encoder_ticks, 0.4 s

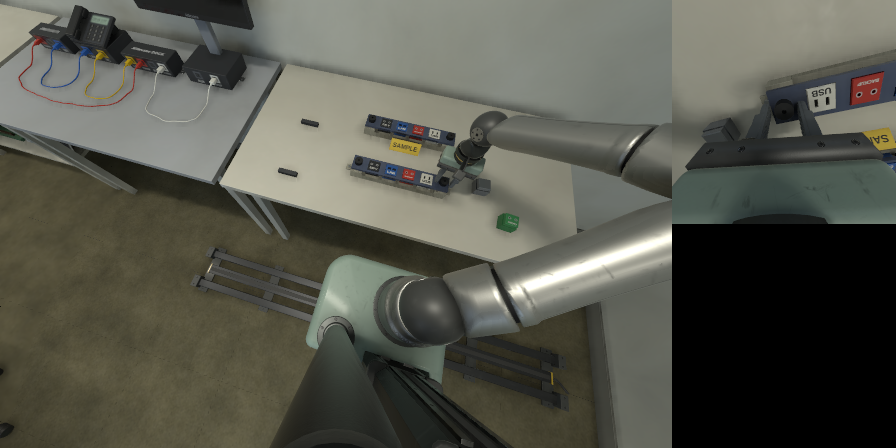R joints 60 53 68 120 -64 56 53, 470 -59 56, 0 0 -100, 15 99 0, 38. Torso joints 502. Base. Camera -14 167 687, 35 11 -93, 29 -96 0
2727,2654,2819,3416,1324,2680,2654,38,502,0,0,2048

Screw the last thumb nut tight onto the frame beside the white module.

2757,2733,2888,3414,1259,2762,2076,38,502,0,0,2048
